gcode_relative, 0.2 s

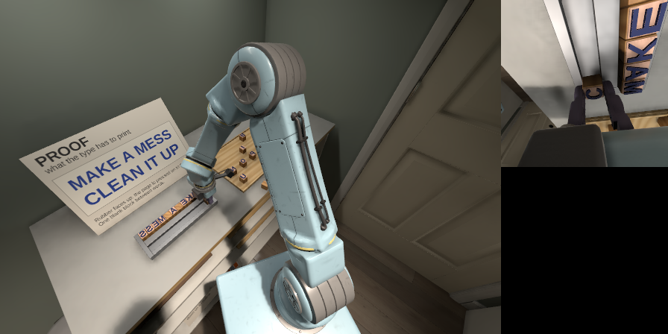R 417 180 38, -1 0 -100, 86 50 0, 25. Head -18 49. Camera 14 160 645, 63 -21 -75, -31 -95 0

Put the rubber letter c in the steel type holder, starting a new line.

G91 G1 X0.0 Y0.0 Z0.0 A0.2 B0.1 C0.1 S34.9
